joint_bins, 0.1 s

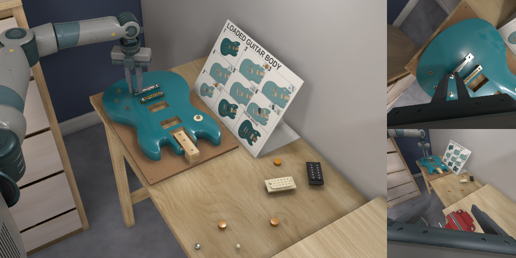R joints 76 37 -38 114 -79 86 -1, 551 -69 368, 14 73 -67, 98 -21 -3, 128. L joints 84 101 -89 80 -88 85 59, 323 819 88, 0 0 -100, 99 -17 0, 22. Torso joints 693. Base. Camera 491 -440 1101, 2 72 -70, 100 -4 -1

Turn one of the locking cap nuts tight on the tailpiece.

128 128 128 128 128 128 128 255 125 128 130 128 129 127 172 43 128 128 128 128
